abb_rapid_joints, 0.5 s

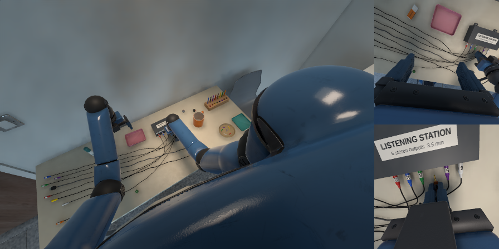R joints 2 13 67 0 -68 2, 553 -234 37, 20 -1 -98, -7 -100 0, 8. L joints -20 31 85 1 -114 -159, 579 32 287, 4 -4 -100, 0 -100 4, 94. Torso joints 788. Base. Camera 89 -39 940, 43 -30 -85, -57 -82 0
T_ROB_R: MoveAbsJ [2.1,13.4,66.6,-0.2,-68.1,2.0], vmax, fine, tool0;
T_ROB_R: g_MoveTo 7.6;
T_ROB_L: MoveAbsJ [-19.7,31.2,85.5,1.4,-113.7,-159.4], vmax, fine, tool0;
T_ROB_L: g_MoveTo 94.0;
Set_torso [788.4];
Set_base [0.0,0.0,0.0];

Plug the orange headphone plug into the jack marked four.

T_ROB_R: MoveAbsJ [2.0,15.3,63.1,-0.3,-66.3,2.2], vmax, fine, tool0;
T_ROB_R: g_MoveTo 0.0;
Set_base [-0.1,0.0,0.0];
